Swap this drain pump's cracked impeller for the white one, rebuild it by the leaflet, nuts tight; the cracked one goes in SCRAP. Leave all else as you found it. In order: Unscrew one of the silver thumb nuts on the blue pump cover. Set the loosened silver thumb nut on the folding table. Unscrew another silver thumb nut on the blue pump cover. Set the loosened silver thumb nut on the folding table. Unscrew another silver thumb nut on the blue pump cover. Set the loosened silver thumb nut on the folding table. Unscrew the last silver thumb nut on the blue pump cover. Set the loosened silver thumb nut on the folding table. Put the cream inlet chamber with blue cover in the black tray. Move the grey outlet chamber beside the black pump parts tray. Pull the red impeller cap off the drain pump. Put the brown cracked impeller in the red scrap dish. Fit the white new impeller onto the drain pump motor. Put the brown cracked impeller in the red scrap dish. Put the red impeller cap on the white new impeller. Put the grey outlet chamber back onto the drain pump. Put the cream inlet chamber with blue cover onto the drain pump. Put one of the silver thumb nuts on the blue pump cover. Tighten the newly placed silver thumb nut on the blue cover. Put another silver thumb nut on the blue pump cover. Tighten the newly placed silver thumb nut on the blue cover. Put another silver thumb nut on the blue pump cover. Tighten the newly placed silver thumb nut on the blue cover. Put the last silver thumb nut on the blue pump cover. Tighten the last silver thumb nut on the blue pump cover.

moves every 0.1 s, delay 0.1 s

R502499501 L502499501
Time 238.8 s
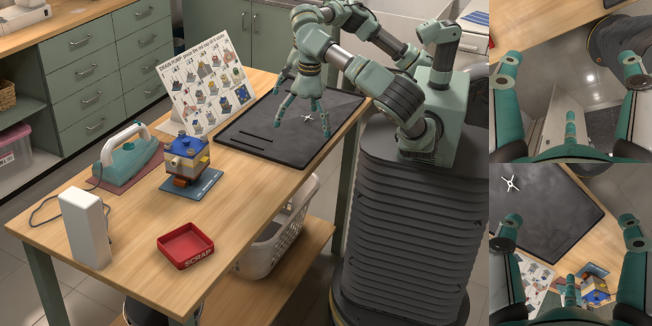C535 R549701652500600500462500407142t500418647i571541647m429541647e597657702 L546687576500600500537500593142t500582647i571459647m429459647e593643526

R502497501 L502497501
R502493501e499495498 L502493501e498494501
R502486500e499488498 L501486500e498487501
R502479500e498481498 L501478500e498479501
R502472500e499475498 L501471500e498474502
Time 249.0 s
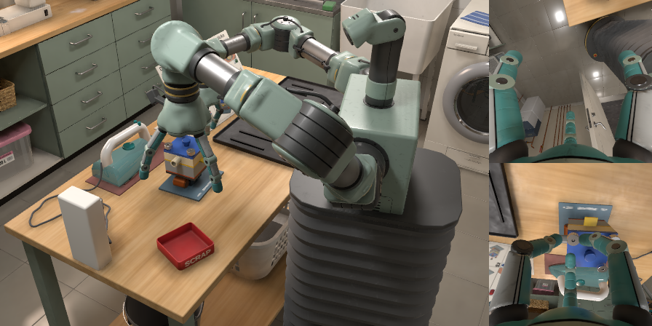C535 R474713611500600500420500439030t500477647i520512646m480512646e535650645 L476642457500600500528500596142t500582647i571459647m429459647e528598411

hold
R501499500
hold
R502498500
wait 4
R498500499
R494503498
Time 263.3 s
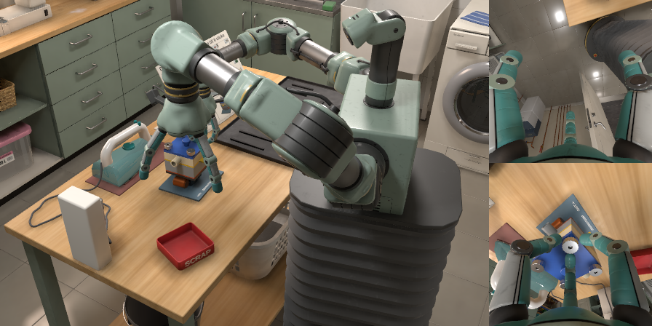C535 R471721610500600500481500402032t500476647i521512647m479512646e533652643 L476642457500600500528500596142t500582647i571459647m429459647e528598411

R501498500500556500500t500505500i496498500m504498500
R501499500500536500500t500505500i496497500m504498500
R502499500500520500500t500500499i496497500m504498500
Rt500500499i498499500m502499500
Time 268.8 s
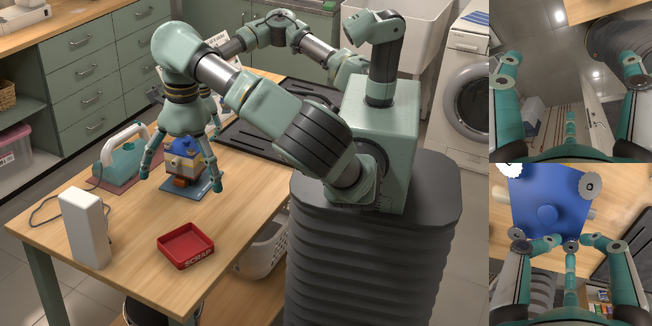C535 R471721610500600500574500567031t500476647i521512646m480512646e532644641 L476642457500600500528500596142t500582647i571459647m429459647e528598411

R501499500500582500500e499505500
R502499500500582500500
R501498500500582500500
R501498500500582500500
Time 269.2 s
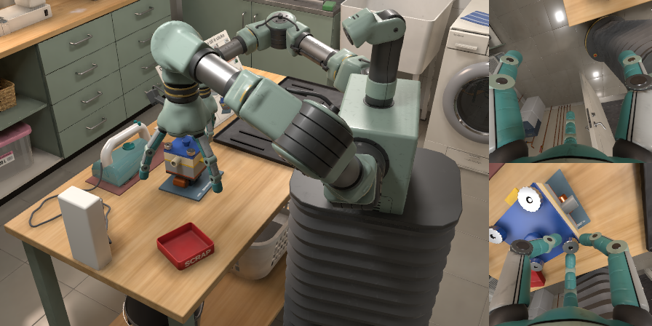C535 R471721610500600500599500487031t500476647i521512646m480512646e532646642 L476642457500600500528500596142t500582647i571459647m429459647e528598411

R501499500500582500500
R501499500500582500500
R502499500500582500500
R501499500500583500500
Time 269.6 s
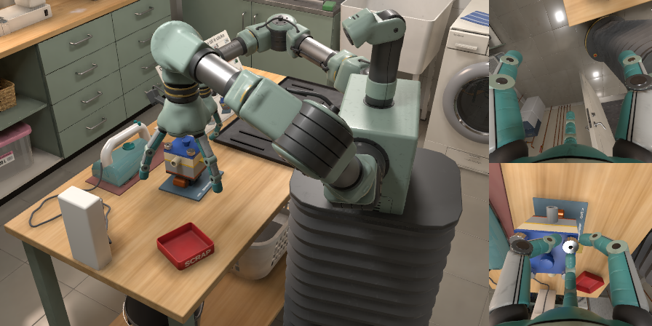C535 R471721610500600500554500416031t500476647i521512646m480512646e533649643 L476642457500600500528500596142t500582647i571459647m429459647e528598411

R502499500500583500500
R502499501500583500500
R502499501500575500500t500505500i496498500m504498500
R501499500500563500500
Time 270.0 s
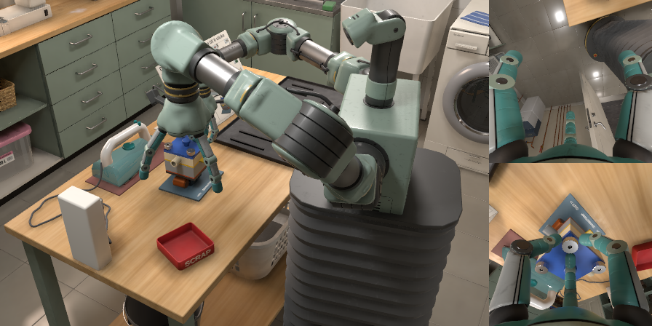C535 R471721610500600500470500405031t500476647i521512646m480512646e533652643 L476642457500600500528500596142t500582647i571459647m429459647e528598411

R501499500500546500500t500505500i496498500m504498500
R501499500500528500500t500505500i496498500m504498500
Rt500501500i496498500m504498500
Rt500503499i497498499m503498499
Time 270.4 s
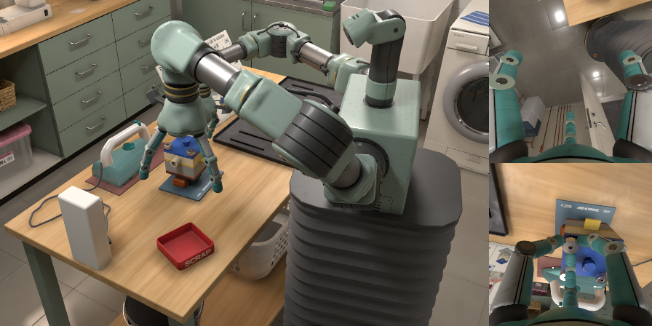C535 R471721611500600500423500436023t500481647i517510647m483510647e533655644 L476642457500600500528500596142t500582647i571459647m429459647e528598411

Rt500508496i491495495m508494495
Rt500513493i485492491m514490491
Rt500514493i484491491m515490491
hold
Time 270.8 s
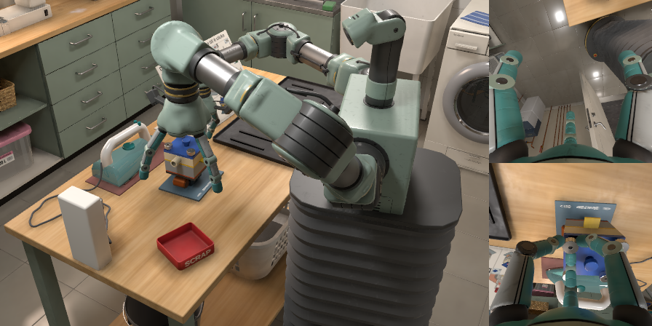C535 R471721611500600500420500440020t500482647i516509646m485510646e533655644 L476642457500600500528500596142t500582647i571459647m429459647e528598411

Ri485492492
hold
Rm514490491
R501497500
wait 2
R502497500500488500500
R502497500500474500500
R502497500500454500500
R501497500500438500500
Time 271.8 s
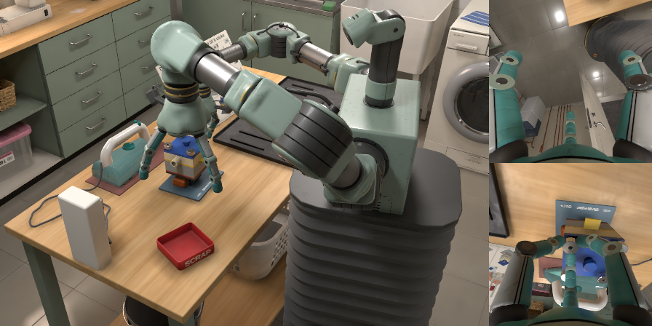C535 R471721611500600500426500433020t500482646i515510646m485509646e533655644 L476642457500600500528500596142t500582647i571459647m429459647e528598411

R501497500500426500500
R501497500500421500500t500509496i491492495m511495495
R502497500500418500500t500510496i490490494m512494494
R501497500500418500500t500512495i488489493m514493493
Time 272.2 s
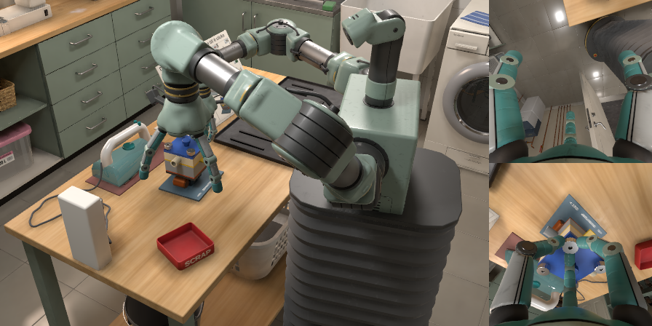C535 R471721610501600500487500401020t500482646i514511646m484508646e533652643 L476642457500600500528500596142t500582647i571459647m429459647e528598411

R502498500500418500500t500513494i487488491m516492491
R501498500500418500500
R502497500500418500500
R502497500500417500500m516493492
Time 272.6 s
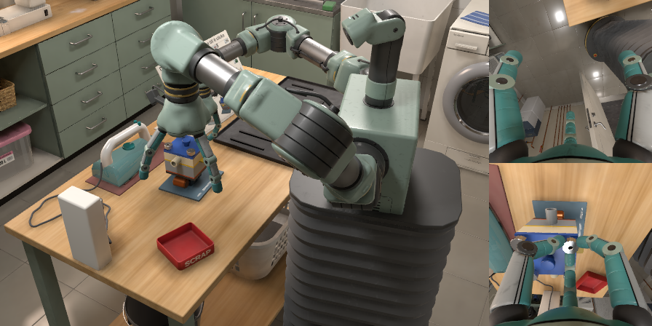C535 R471721610500600500567500426020t500482646i515510646m484508646e533649642 L476642457500600500528500596142t500582647i571459647m429459647e528598411

R501497500500417500500
R501497500500417500500
R501497500500418500500
R502497500500418500500
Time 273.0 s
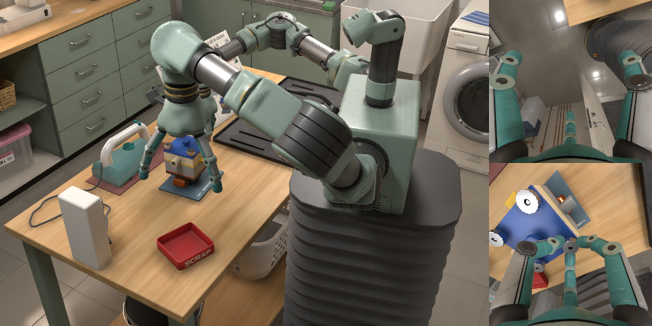C535 R471721610500600501600500503020t500482646i515510646m484508646e532646642 L476642457500600500528500596142t500582647i571459647m429459647e528598411

R502497500500418500500
R502497500500418500500i487487491
R501497500500418500500
R501497500500418500500
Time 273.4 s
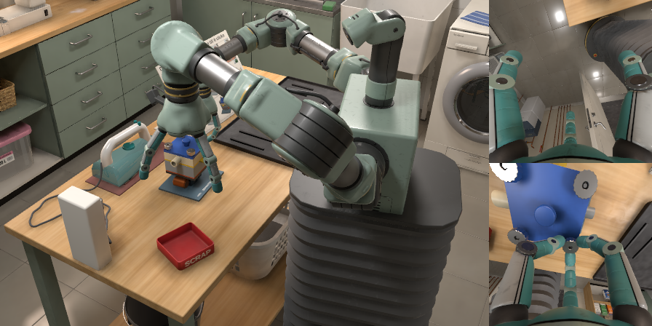C535 R471721610500600501562500578019t500482646i515510646m485508646e532644641 L476642457500600500528500596142t500582647i571459647m429459647e528598411

R501497500500417500500
R501498500500417499500
R502499500500418499500
R501499501500420499500
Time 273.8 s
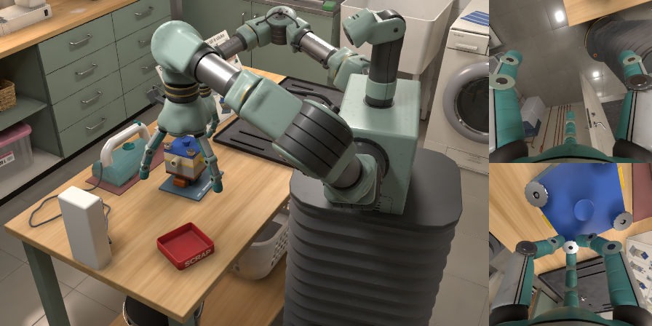C535 R471720610500600500480500598019t500482647i516508646m486510646e532642641 L476642457500600500528500596142t500582647i571459647m429459647e528598411

R501499500500430500500i485492492m513490492e497493495
R501499500500443500500
R502498500500463500500
R502496500i484492492m513489492
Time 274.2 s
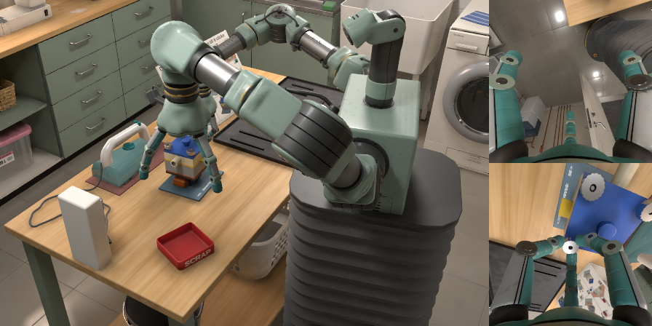C535 R471721611500600500417500556019t500482647i517507646m486510646e532640640 L476642457500600500528500596142t500582647i571459647m429459647e528598411

R501496500
Rt500509496i489495495m507491495
hold
hold
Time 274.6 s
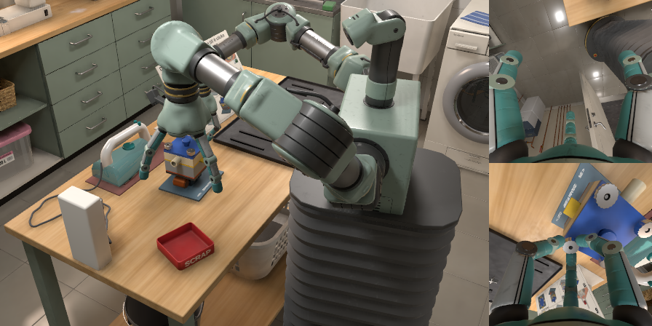C535 R471720610500600500409500541020t500482647i516508646m486509646e532639639 L476642457500600500528500596142t500582647i571459647m429459647e528598411

R502494500t500510496i489493494m510493495
R502488500
R503478500500501500500
R504471499500505500500
